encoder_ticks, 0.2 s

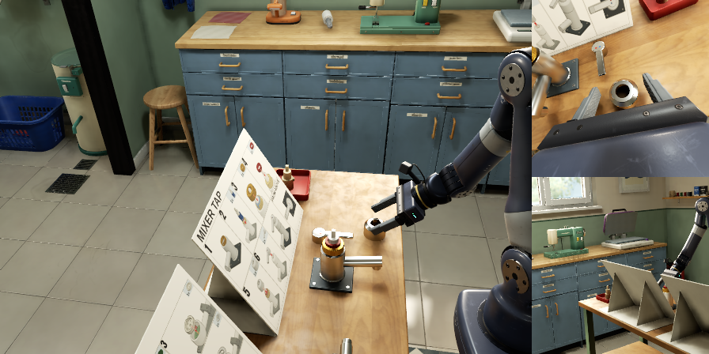R joints 70 27 125 93 44 37, 326 -278 853, 78 -11 -62, -14 -99 0, 79. Torso joints 410. Camera 501 655 1649, 9 -81 -58, -100 -7 -6
2843,2358,3468,3104,2547,2465,79,410

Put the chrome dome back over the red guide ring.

2841,2404,3469,3156,2551,2395,79,410
